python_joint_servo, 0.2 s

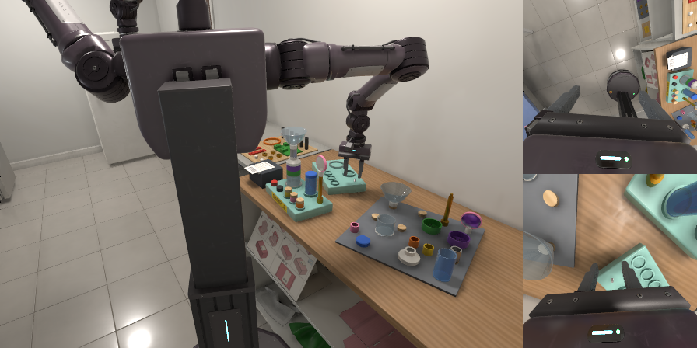R joints 69 93 -103 99 -56 -4 -53, 313 -515 109, 0 0 -100, 54 84 0, 42. L joints -30 146 44 94 -84 46 133, 483 251 507, 0 0 -100, 0 -100 0, 110. Torso joints 896. Base. Camera -730 -56 662, 89 -9 -44, -12 -99 -5
right.servo_j([1.205, 1.629, -1.793, 1.723, -0.977, -0.064, -0.933])
right.gripper.move(0.042)
left.servo_j([-0.515, 2.552, 0.774, 1.644, -1.468, 0.804, 2.315])
left.gripper.move(0.110)
torso.move(0.896)
base.move(0.000, 0.000, 0.000)

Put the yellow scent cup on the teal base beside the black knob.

right.servo_j([1.243, 1.779, -1.873, 1.808, -0.949, -0.075, -1.072])
left.servo_j([-0.516, 2.554, 0.774, 1.642, -1.469, 0.804, 2.314])
